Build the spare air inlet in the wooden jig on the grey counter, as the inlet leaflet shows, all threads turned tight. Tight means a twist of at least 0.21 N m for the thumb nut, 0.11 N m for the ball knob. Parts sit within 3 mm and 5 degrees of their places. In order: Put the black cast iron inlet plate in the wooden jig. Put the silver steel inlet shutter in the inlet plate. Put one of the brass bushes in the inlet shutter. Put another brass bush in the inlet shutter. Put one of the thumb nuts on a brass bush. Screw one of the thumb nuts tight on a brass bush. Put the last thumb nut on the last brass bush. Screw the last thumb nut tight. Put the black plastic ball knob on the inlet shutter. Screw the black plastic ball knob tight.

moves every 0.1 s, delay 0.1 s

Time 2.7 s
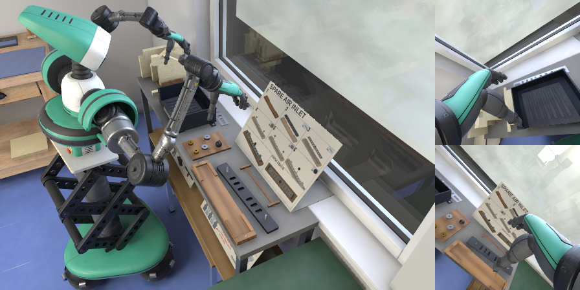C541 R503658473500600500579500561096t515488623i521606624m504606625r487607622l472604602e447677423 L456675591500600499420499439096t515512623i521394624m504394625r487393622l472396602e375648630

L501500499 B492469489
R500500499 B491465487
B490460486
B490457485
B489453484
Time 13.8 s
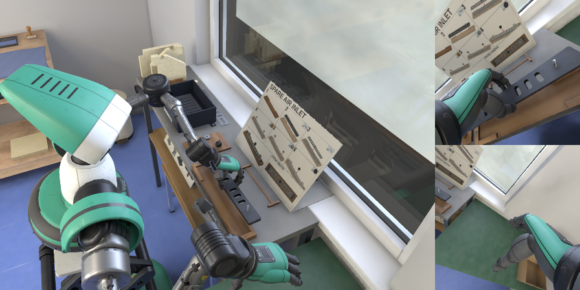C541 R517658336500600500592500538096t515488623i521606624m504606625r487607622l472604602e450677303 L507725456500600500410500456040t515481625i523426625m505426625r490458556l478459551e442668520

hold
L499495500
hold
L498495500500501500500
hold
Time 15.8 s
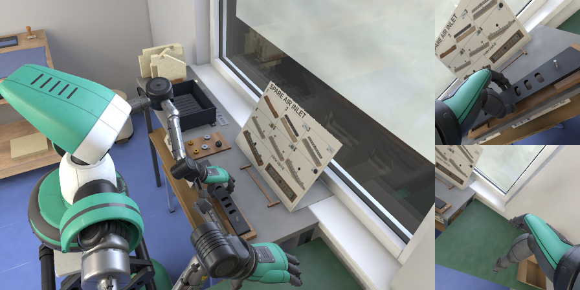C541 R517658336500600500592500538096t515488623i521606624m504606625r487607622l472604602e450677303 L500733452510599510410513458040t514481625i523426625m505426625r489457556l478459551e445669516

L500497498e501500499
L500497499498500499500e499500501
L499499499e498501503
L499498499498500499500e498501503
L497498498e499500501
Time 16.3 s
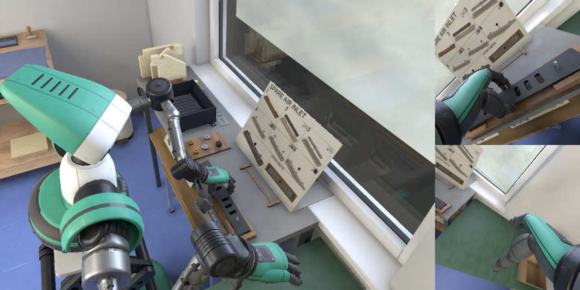C541 R517658336500600500592500538096t515488623i521606624m504606625r487607622l472604602e450677303 L500734452511599508410513457039t513481624i523427625m505426625r489457556l478459551e445670516

L496497497e500499500
L496496497e500499500
L496496497e500499500
L498497498498501503500e499499501
L499498499497501507500
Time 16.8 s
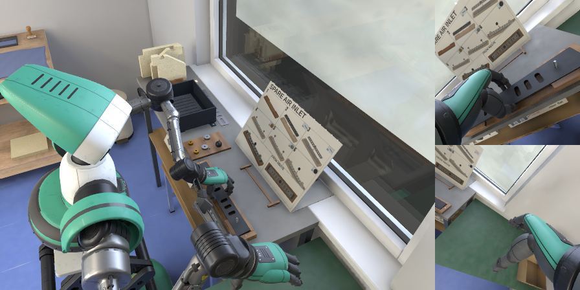C541 R517658336500600500592500538096t515488623i521606624m504606625r487607622l472604602e450677303 L499734452510599507411512457039t513480624i523426625m505426625r489457556l478459551e445671517

L500499500496501509500
L501499500496500509500
L500499500
L500499500
hold
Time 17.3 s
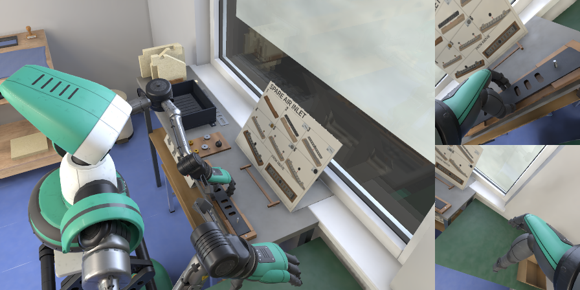C541 R517658336500600500592500538096t515488623i521606624m504606625r487607622l472604602e450677303 L500735452499600502410500457039t513481625i523426625m505426625r489457556l478459551e444672518

L499499500
Lt506457482
hold
hold
L500496500
hold
hold
hold
L499496500
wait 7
L499497500500501500500t503465489i499519495m500517494
L499502500t501486498i500508499m500507499
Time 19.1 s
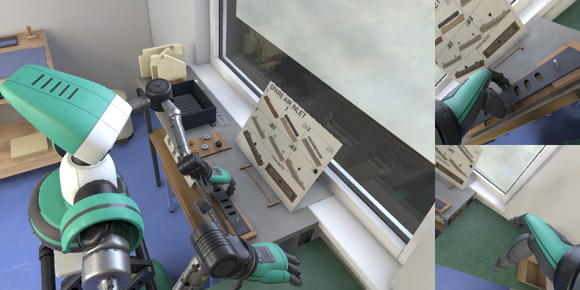C541 R517658336500600500592500538096t515488623i521606624m504606625r487607622l472604602e450677303 L500735452499600502410500457040t514481624i523426625m505426625r489457556l478459551e444672518

Lt500501500i500499500m500499500
L499501499
L499501499500500501500t500501500i499498500m500498500
L500499500t500501500i500498500m500498500
L499491500t500505500i500495500m500495500r500500501l500500501
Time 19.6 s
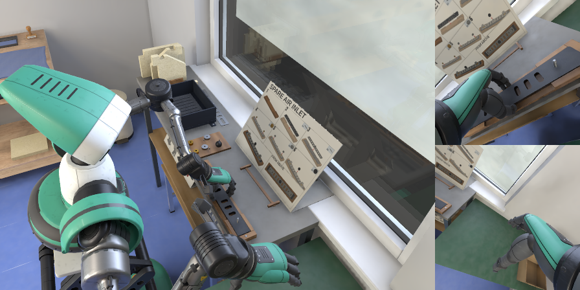C541 R517658336500600500592500538096t515488623i521606624m504606625r487607622l472604602e450677303 L500736452499600502409500458045t514483625i523424626m505423625r489457556l478459551e444672518

L499481501t501507500i501492500m500492500r500502503l500501504
L499469503t501505500i501495500m501495500r501503504l500501503
L499463509t501502500m501498500r501503504l501502505
L499466525t500505500i500495500m501495500r500501506l501500503e481483519
L498475542t500507500i500494500m500494500l500500503
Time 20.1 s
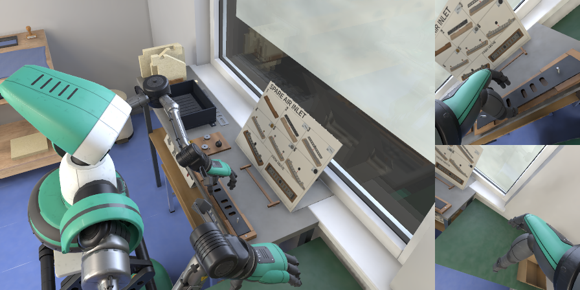C541 R517658335500600500592500538096t515488623i521606624m504606625r487607622l472604602e450677303 L500723454499600502409500458058t515489625i524417626m506417625r490460561l478460556e440667522

L498485553l500500502
L497490556499501500500r500500502
L498492556e458501531
L497492556l501500501
L497492556
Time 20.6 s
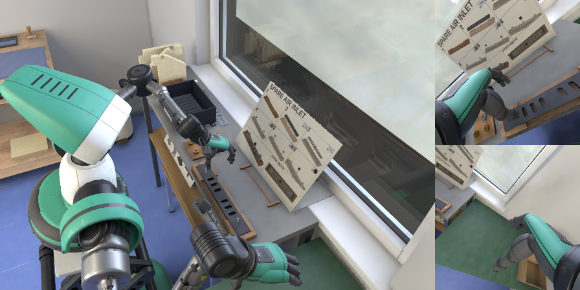C541 R517658336500600500592500538096t515488623i521606624m504606625r487607622l472604602e450677303 L499717480499600501409500459070t515496625i524411626m506411625r490460566l478460558e420666538

L497492556500501500500
L498492557l500501501
L498492557
L498492556500501499500e466504510
L497492555e469501507
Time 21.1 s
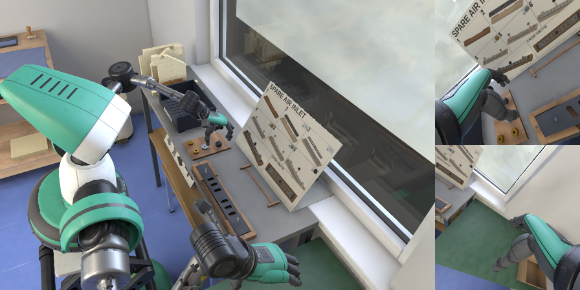C541 R517658336500600500592500538096t515488623i521606624m504606625r487607622l472604602e450677303 L498713506499600500409500460070t515496625i524411626m506411625r490460566l479461559e405669545

L497492556
L497492556500500500500
L497493556500501500500
L498494556
L498495556
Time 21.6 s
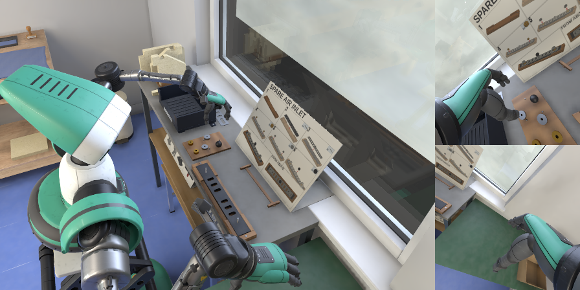C541 R517658336500600500592500538096t515488623i521606624m504606625r487607622l472604602e450677303 L496709536500600500408500461070t515496625i524411626m506411625r490460566l479461560e391671548

L497498556500500500500
L497500556
L498502556
L498502556e503499500
L498503556e505498499
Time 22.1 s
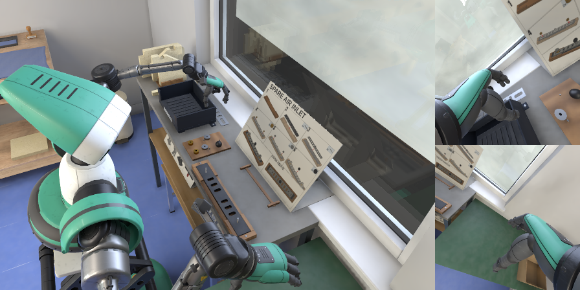C541 R517658336500600500592500538096t515488623i521606624m504606625r487607622l472604602e450677303 L495709564500600500408500462070t515496625i524411626m506411625r490460566l479461560e390673548

L497502555
L498502552
L498503546
L499502538
L499501528
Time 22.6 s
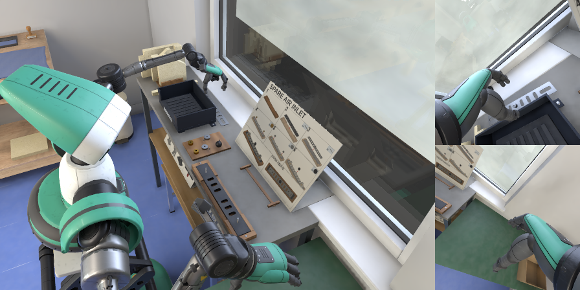C541 R517658336500600500592500538096t515488623i521606624m504606625r487607622l472604602e450677303 L494710588500600500408500462070t515496625i524411626m506411625r490460566l479461560e395673547

L499500519
L499500511
L499500506
L500500503
hold
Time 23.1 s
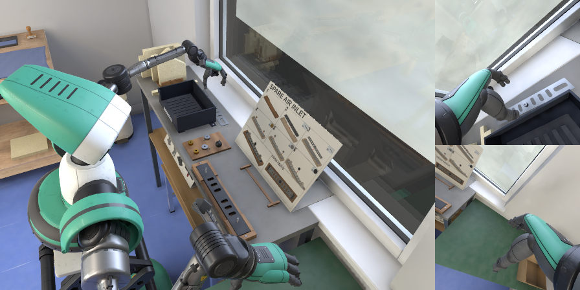C541 R517658336500600500592500538096t515488623i521606624m504606625r487607622l472604602e450677303 L494711598500600500408500462070t515496625i524411626m506411625r490460566l479461560e400673546

hold
L500499500
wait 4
L500500500
L501500501
hold
hold
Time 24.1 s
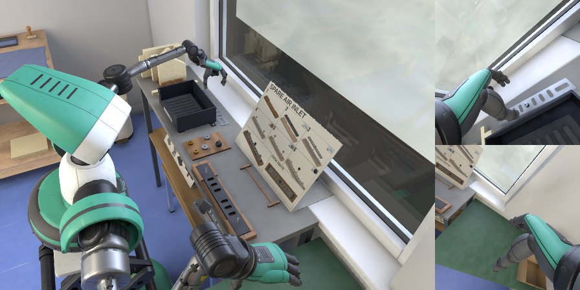C541 R517658336500600500592500538096t515488623i521606624m504606625r487607622l472604602e450677303 L494711598500600500408500461070t515496625i524411626m506411625r490460566l479461560e401673546

hold
L504507502i500499500m500499500
L508516505499501500500
L509529505
L505536503
L501539501e499511501
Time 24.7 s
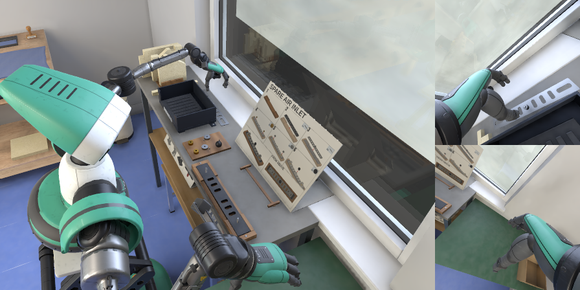C541 R517658336500600500592500538096t515488623i521606624m504606625r487607622l472604602e450677303 L497719600500600499407500462071t515496625i524410626m506410625r490460566l479461560e405677545

L499536500
L499530500
L500525499t500498500i500502500m500503500
L500519500t500496500i500504500m500505500
L500514500m500505500
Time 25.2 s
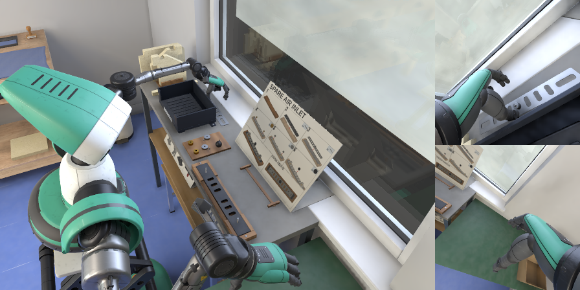C541 R517658336500600500592500538096t515488623i521606624m504606625r487607622l472604602e450677303 L497733600500600499407500462070t515496625i524411626m506411625r490460566l479461560e405680546

L500507500t500496500i500504500m500505500
Lt500496500i500504500m500505500
Li500504500m500505500
Lt500496500i500504500m500505500
Lt500502500i500505500m500505500
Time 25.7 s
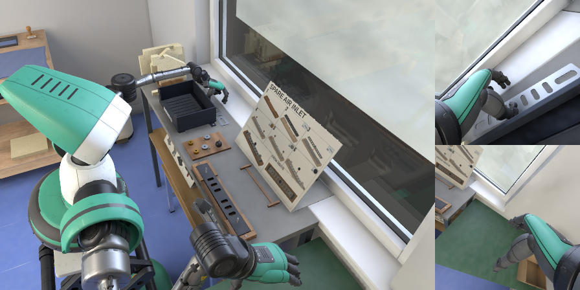C541 R517658336500600500592500538096t515488623i521606624m504606625r487607622l472604602e450677303 L497737600500600499407500462057t515490625i524418626m506420626r490460566l479461560e405682545

Li500505500m500505500
Li500505500m500505500
Li500506500m500505500
Li500506500m500505500
Li500506500m500505500
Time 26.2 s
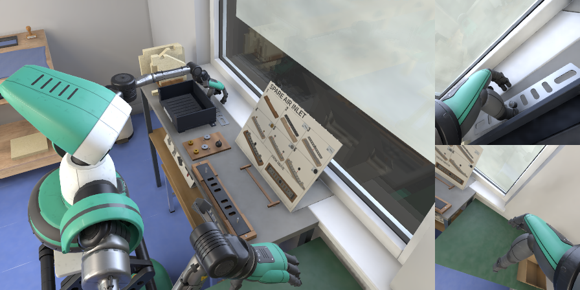C541 R517658336500600500592500538096t515488623i521606624m504606625r487607622l472604602e450677303 L497737600500600499407500462052t515492625i524425626m506427626r490460566l479461560e405682545

Li500506500m500505500
Li500506500m500505500
Li500506500m500505500
Li500506500m500505500
Li500506500m500506500
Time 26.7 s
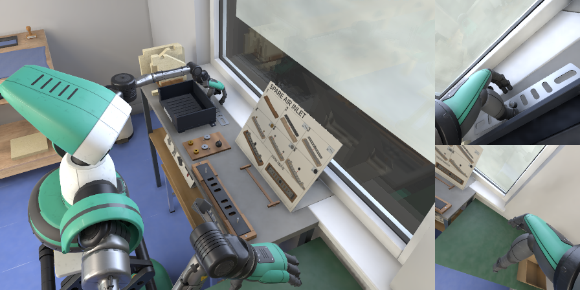C541 R517658336500600500592500538096t515488623i521606624m504606625r487607622l472604602e450677303 L497737600500600499407500462043t515492625i524434626m506434626r490460566l479461560e405682545

Li500506500m500506500
Li500506500m500506500
Li500507500m500506500
Li500507500m500506500
Li500506500m500506500
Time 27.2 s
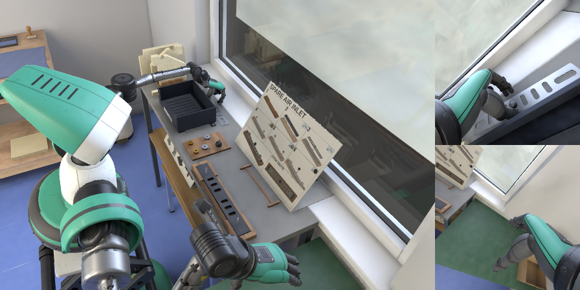C541 R517658336500600500592500538096t515488623i521606624m504606625r487607622l472604602e450677303 L497737600500600499407500462033t515492625i524445626m506444626r490460566l479461560e405682545

Lt500492500i499503499m500502499
Lt500486499i499505498m500504498r500499498l500499498
Lt500491500i500501500m500501500r500499500l501500500
Lt500494500i500501500m500501500
Lt500493499i499503499m500502499r500500499l500500499
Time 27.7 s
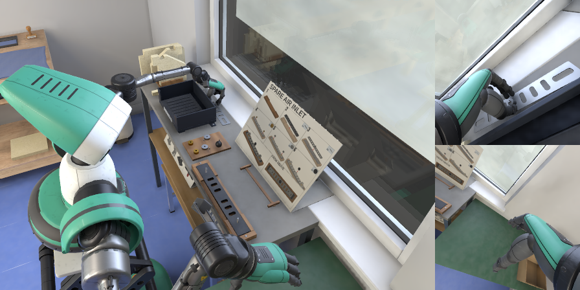C541 R517658336500600500592500538096t515488623i521606624m504606625r487607622l472604602e450677303 L497737600500600499407500462017t515482624i523451625m506450625r490460565l479461559e405682545

Lt501488498i498506497m500504497r500500497l500500497
Lt501488498m500504498l501500497
Lr500500498l501500498
L501499500t500496499i501496501m500496500r500500499l501500500
L503499501t500501500i503484502m501484501r500500502l500500502
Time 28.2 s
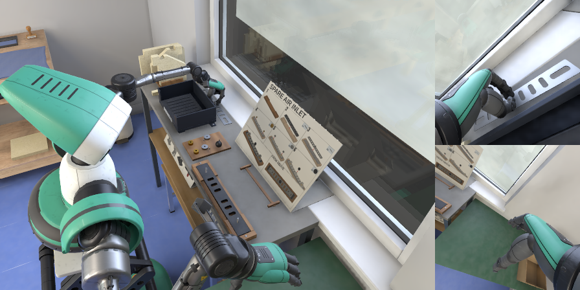C541 R517658336500600500592500538096t515488623i521606624m504606625r487607622l472604602e450677303 L497737600500600499407500462010t516476624i523452624m506451624r490460562l479461556e405682545

L505500502t499504501i503476502m501477502
L507500502t499506501i500482500m500479501
L506500503t499505501i499486500r500500502l500500502
L506500502
L504500502t500501500
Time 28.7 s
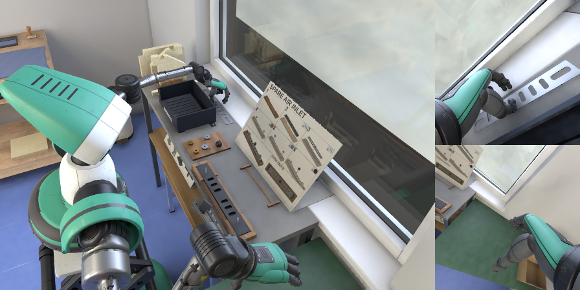C541 R517658336500600500592500538096t515488623i521606624m504606625r487607622l472604602e450677303 L500737601500600499407500462041t515482625i524427626m507426625r490460566l479461559e410682544

hold
L501499501t500499499
Lt500495500i500504500m500502501
L498500499t500498500i500506500m500504501
L495500498t501500500i500506500m500505500
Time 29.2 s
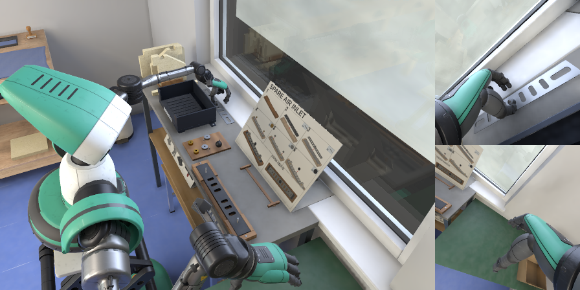C541 R517658336500600500592500538096t515488623i521606624m504606625r487607622l472604602e450677303 L501737601500600499407500462037t515480625i524429626m507427626r490460566l479461560e411682543

L493500498t500501500i500507500m500506500
L492499498t500501500i500506500m500506500
L493499497i500507500m500506500
L494500498i500507500m500506500
Li500507500m500506500
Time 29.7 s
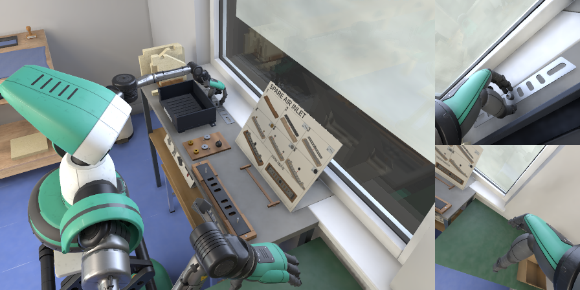C541 R517658336500600500592500538096t515488623i521606624m504606625r487607622l472604602e450677303 L498737600500600500407500462030t515481625i524438626m507435626r490460566l479461560e406682545

Li500507500m500506500
Li500502499m500506499
L500499499m500506499
Lt500497499i500502499m500501499
Lt500492499i499505499m500502499r500500499l500500499
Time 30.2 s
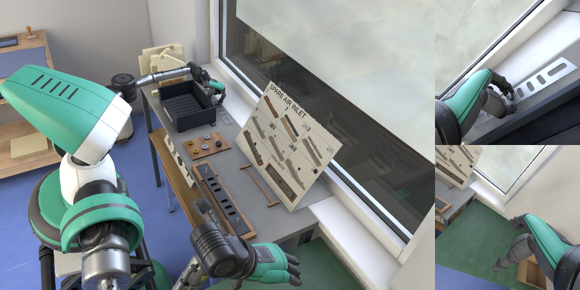C541 R517658336500600500592500538096t515488623i521606624m504606625r487607622l472604602e450677303 L497737600500600499407500462022t515481624i524444625m507444625r490460566l479461560e405682545

Lt501488498i499507498m499503498r500500497l500500497
Lt501486498i498507498m499505498l501500497
Lr500500497
Lt500492499i499505499m500505499r500500497l501499497
Lt500492498i499506498
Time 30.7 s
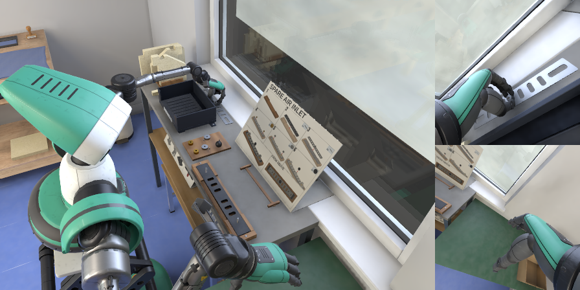C541 R517658336500600500592500538096t515488623i521606624m504606625r487607622l472604602e450677303 L497737599500600499407500462008t515471623i523449624m506446624r490460563l479461557e405682545

L500496500t501491498i499507498m500506498r500500497
L500489500t501490498i499507499m500507498r500500497l500500498
L500476500t501491498i499506499m500506498l500500498
L499464500t500493498i499504499m500505498r500499497l500500498
L499453500t500492498l500499498e500481500
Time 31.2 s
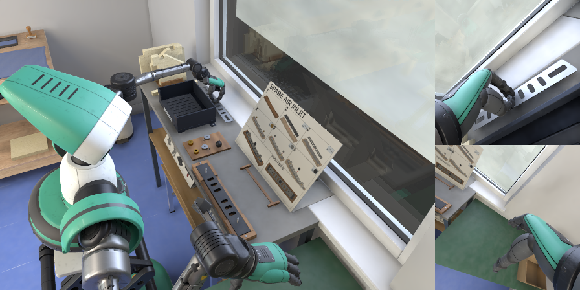C541 R517658336500600500592500538096t515488623i521606624m504606625r487607622l472604602e450677303 L497729600500600499407500462007t516471624i524452625m507447625r491460558l479460553e404680546

L499446500t500490497i498504498m499506497e501478498
L497445494t501488497r499499499l500499499
L493450483m499506497l500499499
L487463470t502487497r499498499
L482478459
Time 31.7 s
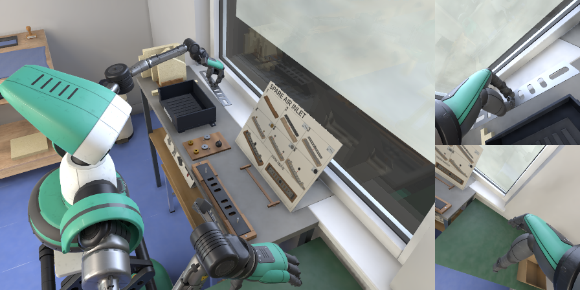C541 R517658336500600500592500538096t515488623i521606624m504606625r487607622l472604602e450677303 L495705594500600500407500462007t515472624i523454624m506448625r490458556l478458551e399671547

L480492450500500500500
L483498446
L489500444
L497500443499499501500
L502501443e494498500
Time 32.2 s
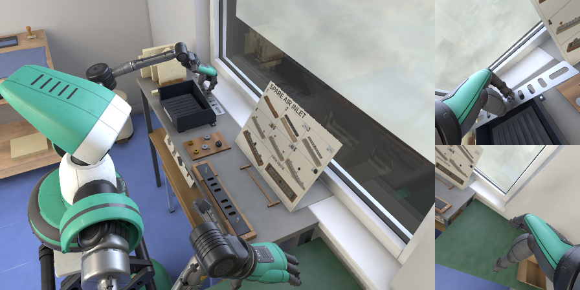C541 R517658336500600500592500538096t515488623i521606624m504606625r487607622l472604602e450677303 L488703568501600500408501462006t515472624i523454624m506448625r490457556l478458550e383673548

L506502442e501495500
L506502443500499500500
L506502443
L506501443
L507501443499499500500
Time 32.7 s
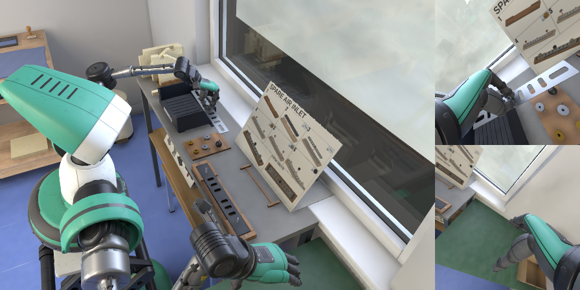C541 R517658336500600500592500538096t515488623i521606624m504606625r487607622l472604602e450677303 L491704539500600500408501460006t515472624i523454624m506448625r490457556l478458550e386671548

L507501443e523492498
L507502444e525490497
L507502444500499500500
L507504444t503487497i500502500m500506497
L508506444
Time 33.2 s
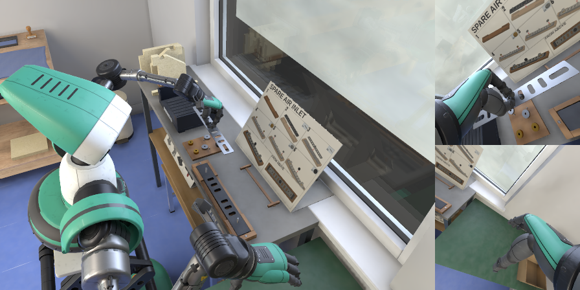C541 R517658336500600500592500538096t515488623i521606624m504606625r487607622l472604602e450677303 L494705514501600500409501458006t515472624i523454624m506448625r490457556l478458550e395668547

L510510445
L511513446e541492485
L512516447t499489497i498505498
L513516447
L513517447
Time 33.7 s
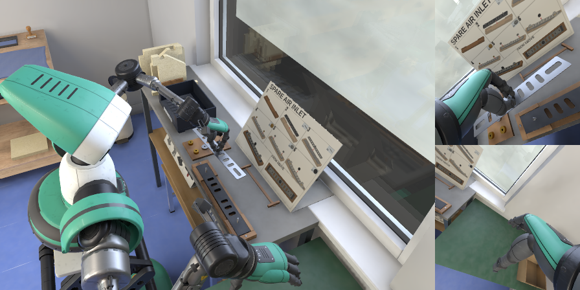C541 R517658336500600500592500538096t515488623i521606624m504606625r487607622l472604602e450677303 L499713484500600500409500458006t517471624i524451625m506448625r490457556l478458550e420665538

L513516449499500500500e541500473
L511515453e537501472
L510513458e532500472
L508511465
L506507474
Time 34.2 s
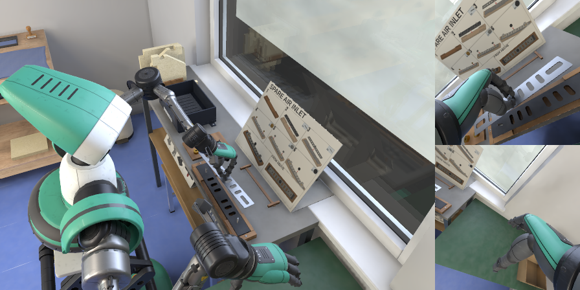C541 R517658336500600500592500538096t515488623i521606624m504606625r487607622l472604602e450677303 L505720462500600500409500458006t517471624i524451625m506447625r490457556l478458550e437665524

L503505483
L502503490
L501501494
L501500497
hold
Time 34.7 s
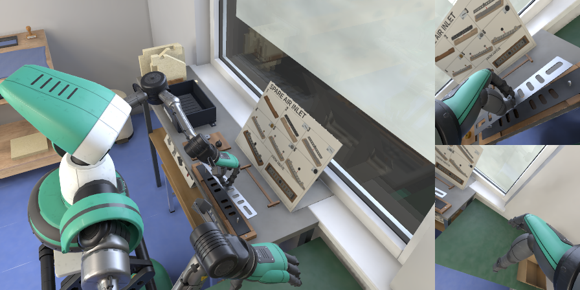C541 R517658336500600500592500538096t515488623i521606624m504606625r487607622l472604602e450677303 L506722456500600500409500458006t517471624i524451625m506447625r490457556l478458550e441666521

L500499499
hold
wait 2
L493499496500503499500
L487500492501507499500t498490497m499507496
L485506490501508498500
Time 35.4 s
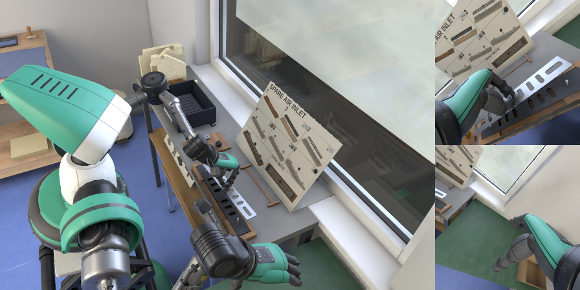C541 R517658336500600500592500538096t515488623i521606624m504606625r487607622l472604602e450677303 L504722454501600500408501462006t516471624i524451625m506447625r490457556l478458550e441666521

L488513492500506499500
L493518496
L497518499500502500500e501505500
L499513500500501500500
L500508500
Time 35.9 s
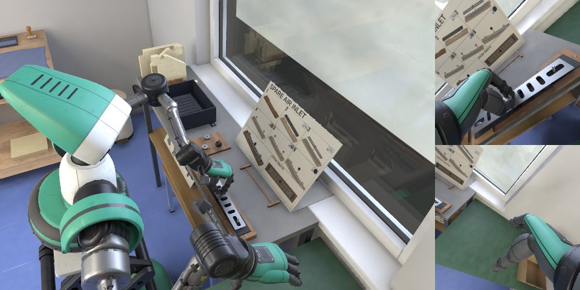C541 R517659336500600500592500538096t515488623i521606624m504606625r487607622l472604602e450677303 L501729452502600500405502468006t516471624i524452625m506448625r490457556l478458550e441669522

L500503500
L500502500
hold
L500500500
hold
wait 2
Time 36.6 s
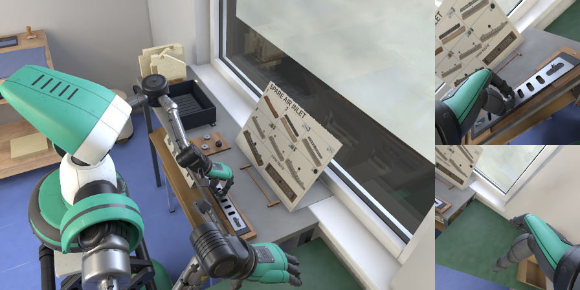C541 R517658336500600500592500538096t515488623i521606624m504606625r487607622l472604602e450677303 L501731452502600500405502468006t516471624i524452625m506448625r490457556l478458550e441670522

L499499500500499500500
L499498500500498500500
L499498500500498500500
L500499500
L500500500500499500500
hold
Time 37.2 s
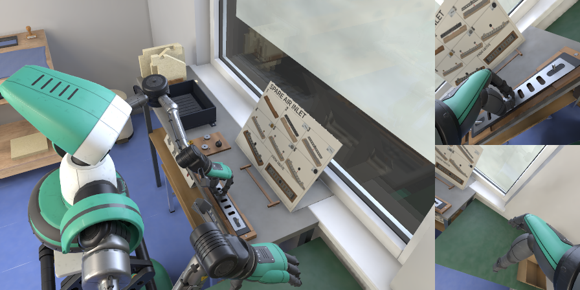C541 R517658336500600500592500538096t515488623i521606624m504606625r487607622l472604602e450677303 L501730452502600500406502466006t515471624i524452625m506448625r490457556l478458550e441670521

L500501500
hold
L500501500
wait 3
L500499500
L500498500500499500500
L500498500500498500500
hold
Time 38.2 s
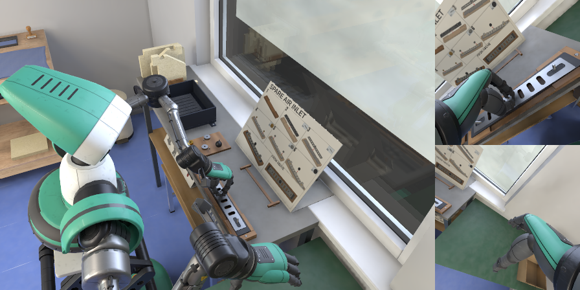C541 R517658336500600500592500538096t515488623i521606624m504606625r487607622l472604602e450677303 L501731452502600500407502464006t515471624i524452625m506448625r490457556l478458550e442670521

L500499500500499500500
hold
L499500501
L499501500
L500501500
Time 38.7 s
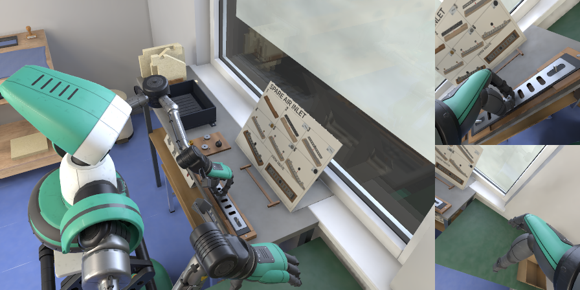C541 R517658336500600500592500538096t515488623i521606624m504606625r487607622l472604602e450677303 L501731453502600500407502463006t515471624i524452625m506448625r490457556l478458550e442670521

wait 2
L500501500t500494498i499502499m500503498
Lt501500500i500499500m500501500
L499500500t500501500m500499500
Lt500501500i500498500m500498500
Lt500502500i500498500m500498500
